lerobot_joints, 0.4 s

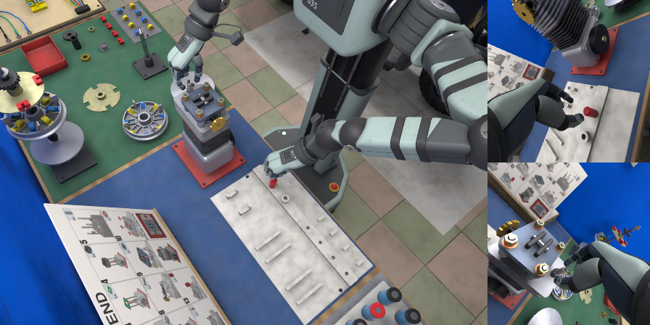R joints 145 8 41 122 38 7 15, 473 -62 250, -2 7 -100, 100 0 -2, 14, tips 13 21 104, 13 58 106, 6 37 62, -8 33 55. L joints 111 61 37 135 21 34 -71, 387 192 91, 0 0 -100, -87 49 0, 16, tips 13 -20 104, 13 -59 106, 5 -37 63, -8 -34 55. Torso joints 825. Base. Camera 723 452 880, -31 -37 -88, -80 59 4
{"right_j1.pos": 144.6, "right_j2.pos": 8.3, "right_j3.pos": 40.5, "right_j4.pos": 122.3, "right_j5.pos": 37.6, "right_j6.pos": 6.5, "right_j7.pos": 15.3, "right_grip.pos": 18, "right_thumb_x.pos": 12.6, "right_thumb_y.pos": 20.6, "right_thumb_z.pos": 104.3, "right_index_x.pos": 12.8, "right_index_y.pos": 58.5, "right_index_z.pos": 105.6, "right_middle_x.pos": 5.7, "right_middle_y.pos": 36.8, "right_middle_z.pos": 61.9, "right_ring_x.pos": -8.0, "right_ring_y.pos": 33.5, "right_ring_z.pos": 55.2, "left_j1.pos": 110.9, "left_j2.pos": 61.2, "left_j3.pos": 36.9, "left_j4.pos": 134.8, "left_j5.pos": 21.2, "left_j6.pos": 33.6, "left_j7.pos": -70.6, "left_grip.pos": 19, "left_thumb_x.pos": 12.9, "left_thumb_y.pos": -19.7, "left_thumb_z.pos": 104.3, "left_index_x.pos": 13.1, "left_index_y.pos": -59.4, "left_index_z.pos": 105.6, "left_middle_x.pos": 5.2, "left_middle_y.pos": -36.7, "left_middle_z.pos": 62.8, "left_ring_x.pos": -8.1, "left_ring_y.pos": -34.2, "left_ring_z.pos": 55.2, "t1.pos": 825.1, "forward.pos": 0.0, "left.pos": 0.0, "turn_left.pos": 0.0}

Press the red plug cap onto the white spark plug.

{"right_j1.pos": 137.6, "right_j2.pos": 30.0, "right_j3.pos": 35.6, "right_j4.pos": 120.4, "right_j5.pos": 16.0, "right_j6.pos": 1.9, "right_j7.pos": -16.4, "right_grip.pos": 18, "right_thumb_x.pos": 12.4, "right_thumb_y.pos": 20.7, "right_thumb_z.pos": 104.9, "right_index_x.pos": 12.2, "right_index_y.pos": 59.0, "right_index_z.pos": 105.5, "right_middle_x.pos": 5.6, "right_middle_y.pos": 36.5, "right_middle_z.pos": 62.6, "right_ring_x.pos": -8.1, "right_ring_y.pos": 33.4, "right_ring_z.pos": 55.5, "left_j1.pos": 111.0, "left_j2.pos": 61.5, "left_j3.pos": 36.8, "left_j4.pos": 134.9, "left_j5.pos": 21.2, "left_j6.pos": 33.4, "left_j7.pos": -70.8, "left_grip.pos": 19, "left_thumb_x.pos": 13.5, "left_thumb_y.pos": -19.4, "left_thumb_z.pos": 104.2, "left_index_x.pos": 13.0, "left_index_y.pos": -59.4, "left_index_z.pos": 105.6, "left_middle_x.pos": 5.1, "left_middle_y.pos": -36.4, "left_middle_z.pos": 63.4, "left_ring_x.pos": -8.0, "left_ring_y.pos": -34.2, "left_ring_z.pos": 55.3, "t1.pos": 824.6, "forward.pos": 0.0, "left.pos": -0.1, "turn_left.pos": 0.0}
